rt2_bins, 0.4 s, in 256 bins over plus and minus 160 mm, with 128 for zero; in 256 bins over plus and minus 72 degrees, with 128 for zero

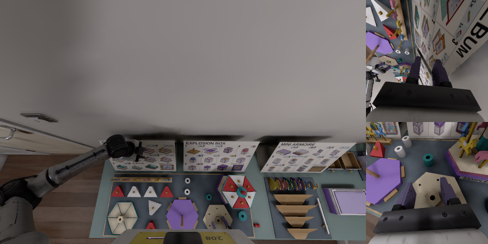R -35 -202 77, 82 33 -47, 38 -93 0, 56. L 319 216 280, -3 -30 -95, 100 -9 0, 28. Base. Head 0 69. Camera 216 0 994, 36 0 -93, 0 -100 0

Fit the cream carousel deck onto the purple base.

0 126 122 109 128 128 139 103 128 128 128 128 128 128 178 128 128 128 128 128
